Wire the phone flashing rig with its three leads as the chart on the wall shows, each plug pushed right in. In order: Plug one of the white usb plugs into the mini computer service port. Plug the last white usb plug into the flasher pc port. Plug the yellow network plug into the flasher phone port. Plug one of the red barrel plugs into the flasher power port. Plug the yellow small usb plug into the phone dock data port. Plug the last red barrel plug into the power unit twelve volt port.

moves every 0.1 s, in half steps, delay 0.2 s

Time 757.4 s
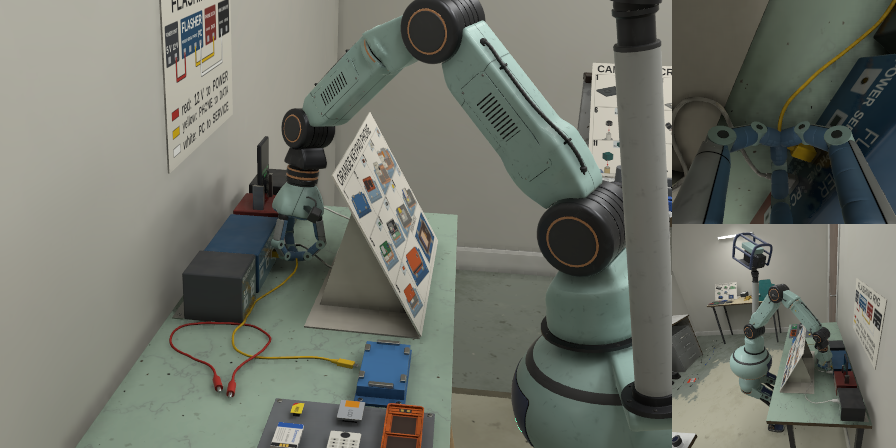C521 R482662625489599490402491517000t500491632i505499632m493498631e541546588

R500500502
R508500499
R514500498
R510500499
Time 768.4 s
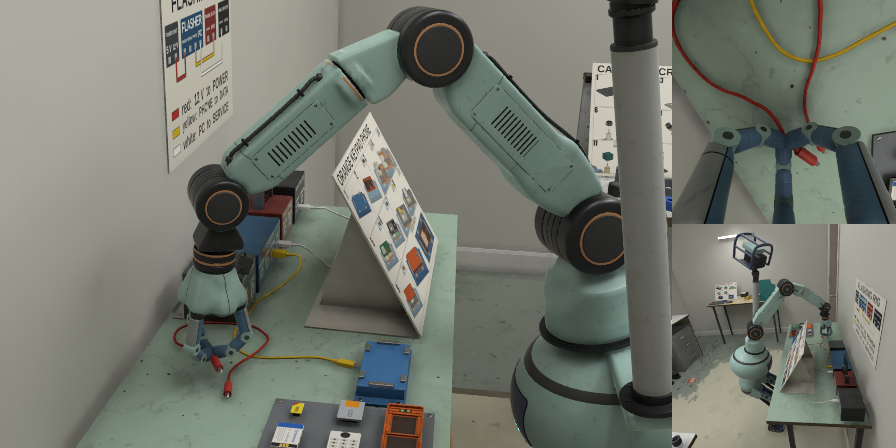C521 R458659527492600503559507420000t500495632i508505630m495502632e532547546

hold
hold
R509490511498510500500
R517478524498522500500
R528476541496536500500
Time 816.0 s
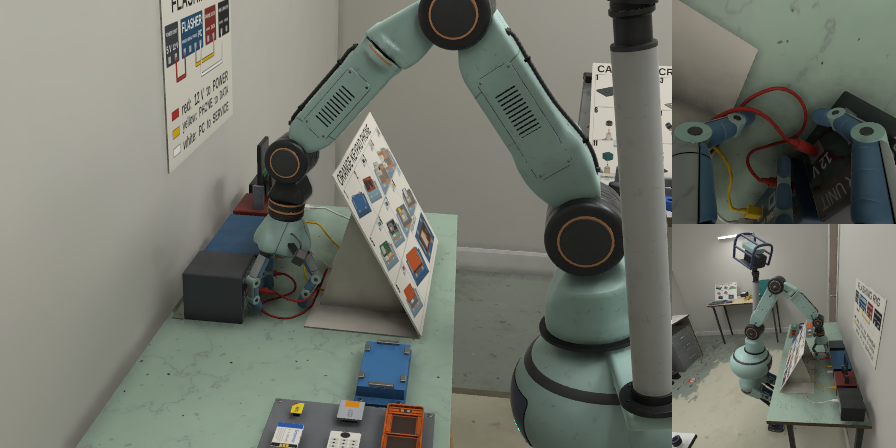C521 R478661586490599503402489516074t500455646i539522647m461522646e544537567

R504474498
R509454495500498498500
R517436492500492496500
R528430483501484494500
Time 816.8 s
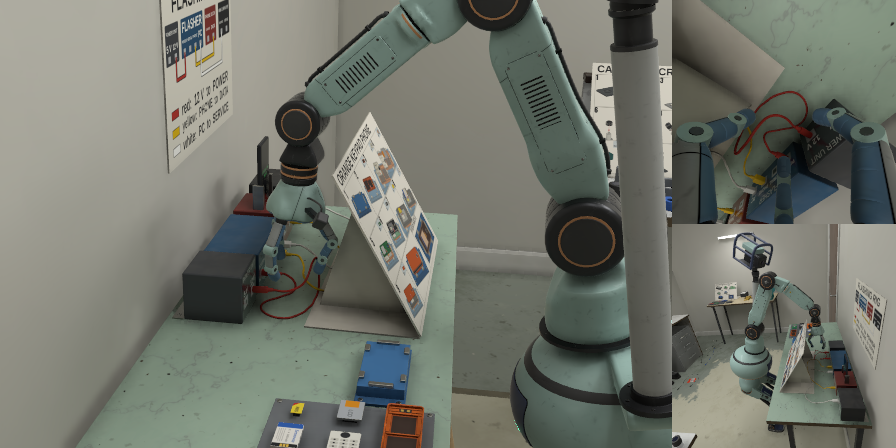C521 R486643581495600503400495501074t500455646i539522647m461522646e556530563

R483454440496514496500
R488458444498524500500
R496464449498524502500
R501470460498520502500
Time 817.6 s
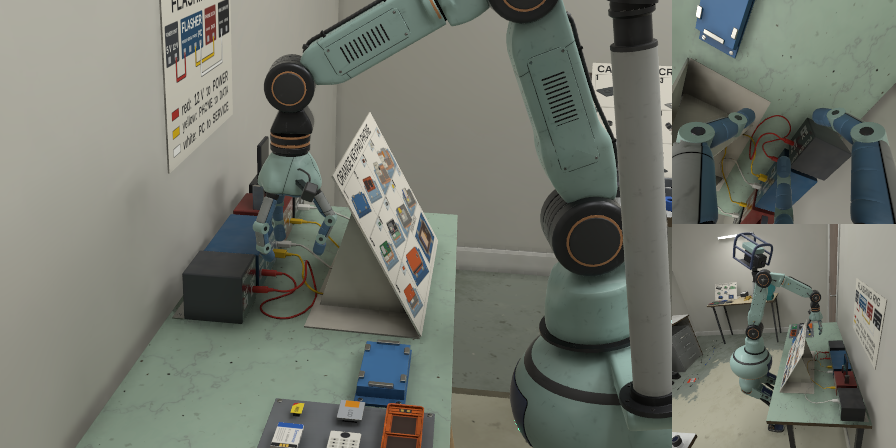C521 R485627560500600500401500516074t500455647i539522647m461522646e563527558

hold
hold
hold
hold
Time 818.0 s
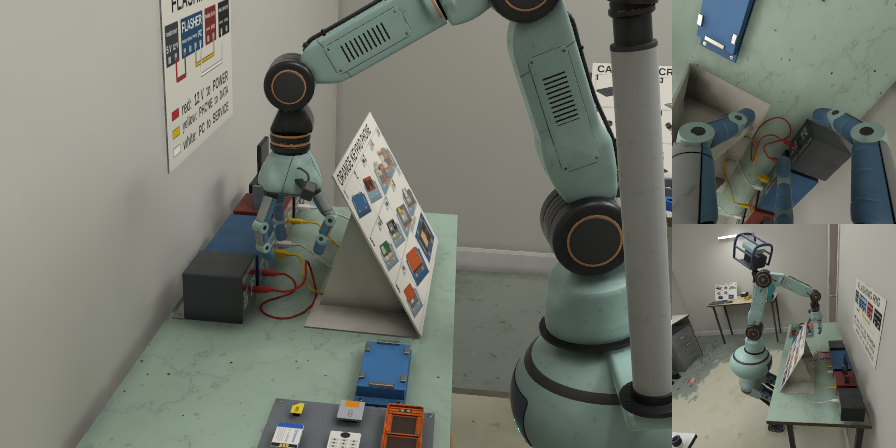C521 R485627560500600500401500517074t500455647i539522647m461522646e564526558

hold
hold
hold
hold
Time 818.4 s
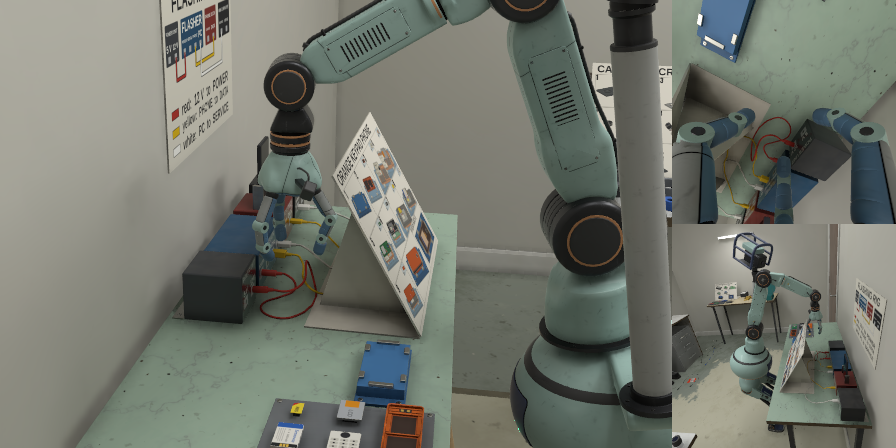C521 R485627560500600500401500517074t500455647i539522647m461522646e564526558

hold
hold
hold
hold
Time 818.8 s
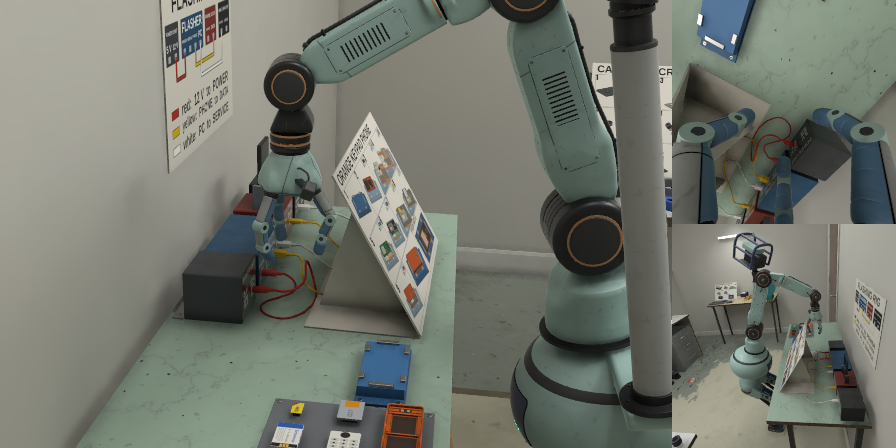C521 R485627560500600500401500517074t500455647i539522647m461522646e564526558

done
